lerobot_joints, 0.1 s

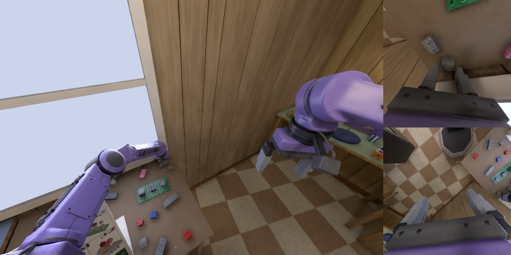R joints 152 54 61 118 -10 -118 97, 373 -201 489, 0 0 -100, 0 100 0, 94. L joints 86 18 39 46 -53 -42 46, 682 283 46, 30 6 -95, -18 98 0, 43. Torso joints 825. Base. Camera 136 12 794, 78 10 -61, 13 -99 0
{"right_j1.pos": 152.0, "right_j2.pos": 54.0, "right_j3.pos": 60.8, "right_j4.pos": 117.8, "right_j5.pos": -9.7, "right_j6.pos": -118.4, "right_j7.pos": 96.6, "right_grip.pos": 100, "left_j1.pos": 85.7, "left_j2.pos": 18.5, "left_j3.pos": 38.8, "left_j4.pos": 45.8, "left_j5.pos": -52.6, "left_j6.pos": -42.4, "left_j7.pos": 45.8, "left_grip.pos": 45, "t1.pos": 824.9, "forward.pos": 0.0, "left.pos": 0.0, "turn_left.pos": 0.0}

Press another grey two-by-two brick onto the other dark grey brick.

{"right_j1.pos": 152.0, "right_j2.pos": 53.9, "right_j3.pos": 60.9, "right_j4.pos": 117.8, "right_j5.pos": -9.7, "right_j6.pos": -118.3, "right_j7.pos": 96.6, "right_grip.pos": 100, "left_j1.pos": 82.9, "left_j2.pos": 17.4, "left_j3.pos": 39.4, "left_j4.pos": 42.5, "left_j5.pos": -52.0, "left_j6.pos": -41.8, "left_j7.pos": 44.3, "left_grip.pos": 45, "t1.pos": 824.9, "forward.pos": 0.0, "left.pos": 0.0, "turn_left.pos": 0.0}
